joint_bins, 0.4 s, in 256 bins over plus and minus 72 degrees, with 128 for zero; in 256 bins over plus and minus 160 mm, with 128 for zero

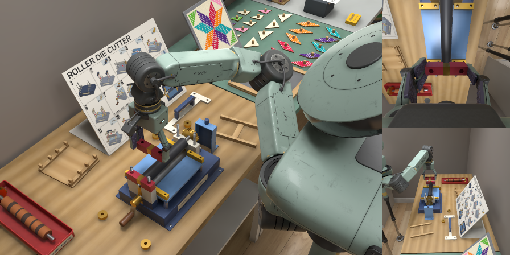R joints 59 109 -62 117 -60 104 -23, 591 34 215, 1 0 -100, -100 1 -1, 83. Torso joints 603. Base. Camera 59 607 1022, 42 -60 -68, -81 -58 1

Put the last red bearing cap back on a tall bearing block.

156 128 129 124 128 130 97 158 128 128 128 128
